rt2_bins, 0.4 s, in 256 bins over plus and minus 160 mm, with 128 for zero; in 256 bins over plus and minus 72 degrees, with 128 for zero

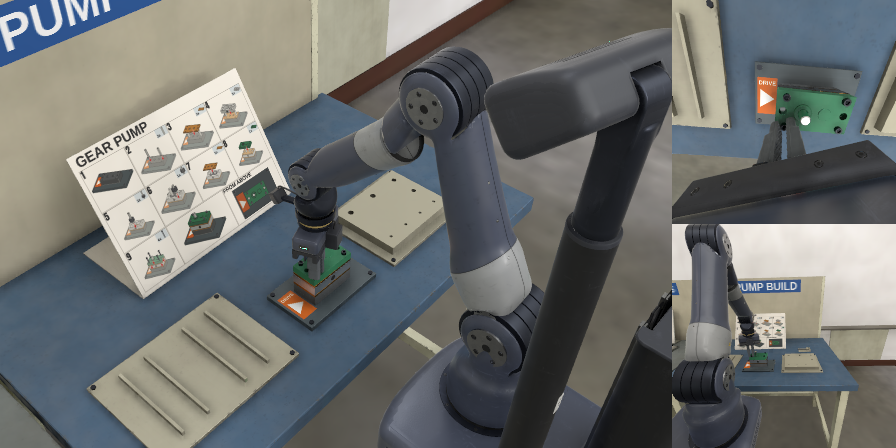R 439 13 96, -1 0 -100, 39 -92 0, 10. Base. Camera -222 700 1081, 49 -55 -67, -74 -68 2

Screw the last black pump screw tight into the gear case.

0 128 128 128 129 128 213 201 128 128 128
